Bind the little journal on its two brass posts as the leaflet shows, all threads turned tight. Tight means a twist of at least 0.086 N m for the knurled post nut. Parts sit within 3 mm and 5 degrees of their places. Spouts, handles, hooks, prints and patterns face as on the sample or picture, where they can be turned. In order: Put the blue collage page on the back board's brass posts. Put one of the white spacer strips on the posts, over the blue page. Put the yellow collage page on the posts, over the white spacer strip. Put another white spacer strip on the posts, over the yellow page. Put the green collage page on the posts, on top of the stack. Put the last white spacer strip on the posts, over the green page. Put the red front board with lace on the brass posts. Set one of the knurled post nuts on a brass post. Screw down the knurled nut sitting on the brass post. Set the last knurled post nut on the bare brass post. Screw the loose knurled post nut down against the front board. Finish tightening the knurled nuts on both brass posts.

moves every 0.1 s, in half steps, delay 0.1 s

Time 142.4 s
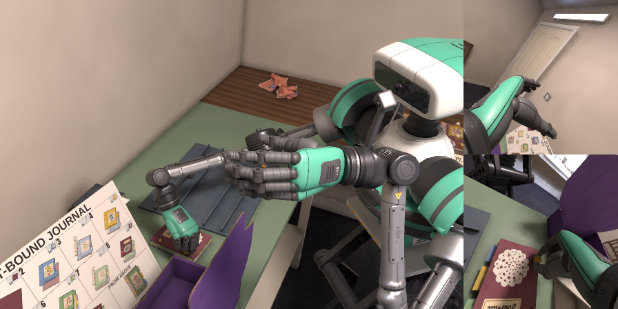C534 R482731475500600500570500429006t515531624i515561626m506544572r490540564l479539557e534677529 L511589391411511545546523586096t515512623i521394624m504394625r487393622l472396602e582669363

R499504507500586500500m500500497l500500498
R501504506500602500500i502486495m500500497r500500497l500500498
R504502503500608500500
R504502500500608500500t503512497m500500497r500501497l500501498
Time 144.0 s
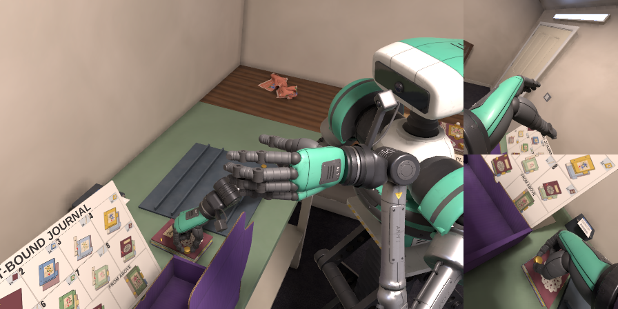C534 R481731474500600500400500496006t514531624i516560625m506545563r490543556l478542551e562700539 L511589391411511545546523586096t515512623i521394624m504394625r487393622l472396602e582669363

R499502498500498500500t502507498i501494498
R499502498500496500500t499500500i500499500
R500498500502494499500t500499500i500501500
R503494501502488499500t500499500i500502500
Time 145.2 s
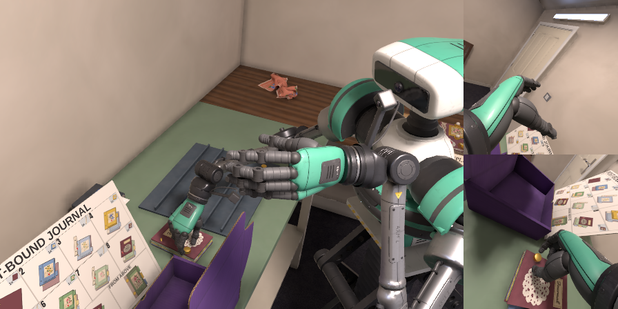C534 R482730476500600501451501413019t514524625i515571625m506544570r490541563l478540557e555689553 L511589391411511545546523586096t515512623i521394624m504394625r487393622l472396602e582669363

R496496502498392501500m500500503r500500502
R497498499498390501500m500500502
R498498496500390500500t501501500m500500502r500500502l501500501
R497498495500396500500
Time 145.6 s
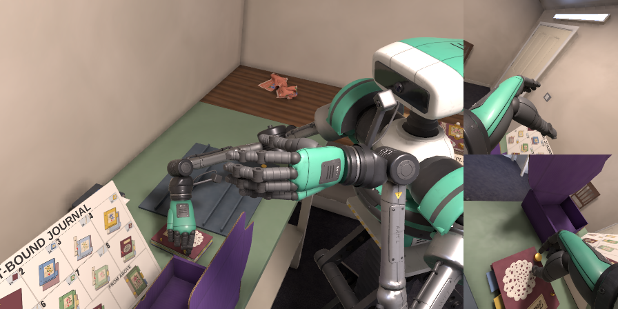C534 R482730477499600500526500403018t514524625i515570626m506544573r490541565l478540558e544683546 L511589391411511544546523586096t515512623i521394624m504394625r487393622l472396602e582669363

R500502496500414500500l501499501
R503506496500436500500
R504506498502464499500
hold
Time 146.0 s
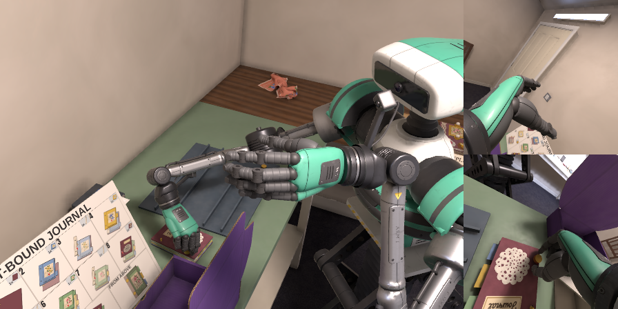C534 R482731476499600499573500432017t515524625i515570626m506543574r490541566l479539559e534676530 L511589391411511544546523586096t515512623i521394624m504394625r487393622l472396602e582669363

hold
hold
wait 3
R499502498
hold
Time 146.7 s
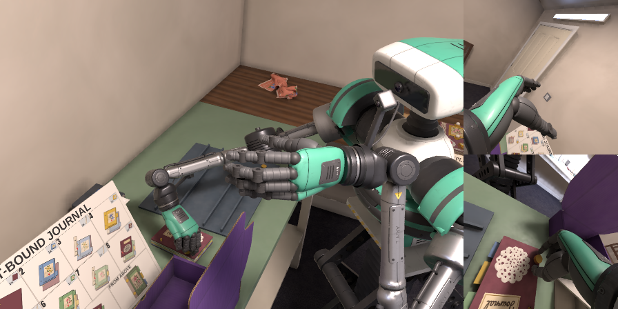C534 R482731476500600500574500433017t515524625i515570626m506543574r490541566l479539559e533675528 L511589391411511545546523586096t515512623i521394624m504394625r487393622l472396602e582669363

hold
hold
R502496499t500506500i500494500
R504494498
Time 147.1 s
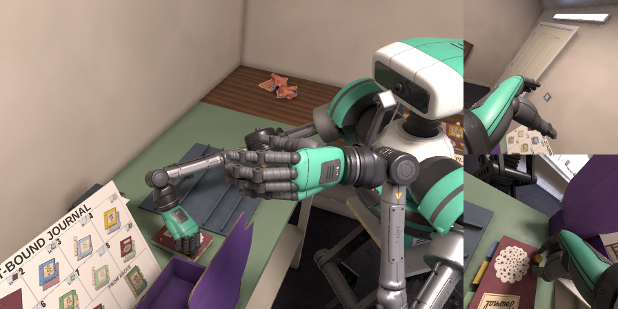C534 R481731475500600500574500433017t515525625i515570626m506543574r490541566l479539559e533675528 L511589391411511545546523586096t515512623i521394624m504394625r487393622l472396602e582669363

Rt500506500i501494500
Rt500505500i501494500
R500500500500502500500t500505500i501494500
Rt500500499i500494500
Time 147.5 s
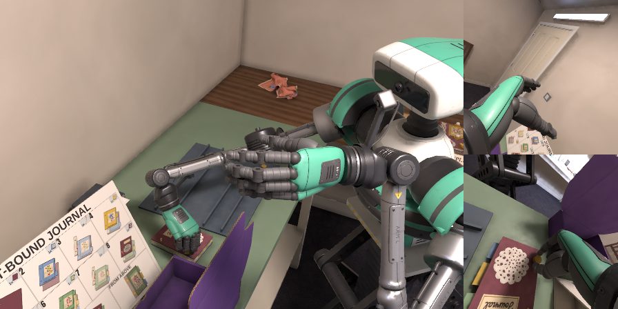C534 R482731475500600500574500433008t515530625i516563626m506543574r490541566l479539559e533675528 L511589391411511545546523586096t515512623i521394624m504394625r487393622l472396602e582669363

R500500500500504500500t500505498i500495498r500500499
R500502500500508500500t501510496i501490496m500500498r500500497l500500498
R499504503500526500500t501516496i502488495m500500497
R498504505500546500500t501515496r500500497l501500497
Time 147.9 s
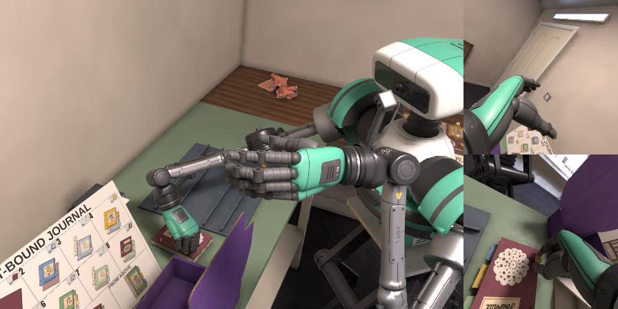C534 R482731475500600500571500429006t515531624i515561625m506544573r490541565l479539558e533676529 L511589391411511545546523586096t515512623i521394624m504394625r487393622l472396602e582669363

R498504505500574500500t501514496m500500497r500500497
R499504507500596500500i502487496m500500497l501501497
R501502506500606500500m500500497r500500497
R502502504500608500500
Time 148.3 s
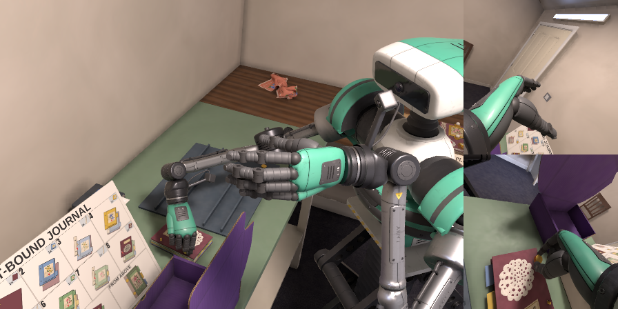C534 R482731476500600501532501405005t514533624i516562625m506544570r490540562l479539556e541682541 L511589391411511545546523586096t515512623i521394624m504394625r487393622l472396602e582669363

R504504500500608500500t504511497m500500497r500501497l500500498
R504504500500610500500
R504504498501610502500
R504504495501608502500m500500497r500501498l500501498e545540490
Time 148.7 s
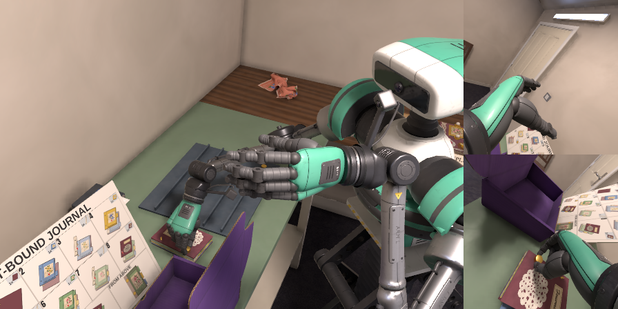C534 R482731476501600501448501415005t514533624i516562626m506544566r490541558l479540553e553687553 L511589391411511545546523586096t515512623i521394624m504394625r487393622l472396602e582669363

R502504495500608500500
R500504496500606500500
R498504496501588502500m500501499r500501499l500501499
R495504496501566502500
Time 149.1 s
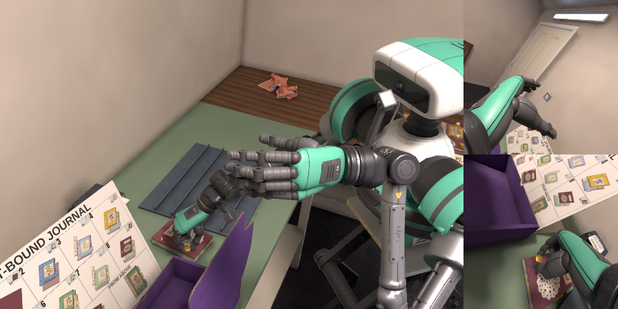C534 R482731475501600500406501465005t514533624i516562625m507544564r490542557l478541551e560696547 L511589391411511545546523586096t515512623i521394624m504394625r487393622l472396602e582669363

R496502497501536502500
R499502498502514499500
hold
hold
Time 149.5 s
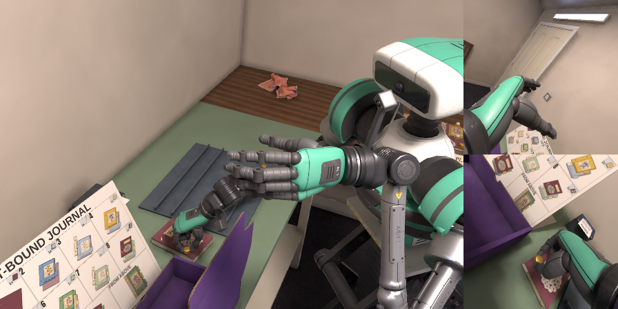C534 R482731475500600500400500495006t515532624i516561625m507545563r490543556l478542551e561699540 L511589391411511545546523586096t515512623i521394624m504394625r487393622l472396602e582669363

Rt502510497i501490497
R500500500500498500500t501503499i500497499
R500496500500494500500t500499500i500501500
R500492500500488500500t500499500i500501500
R503492501500472500500t500498500i500502500
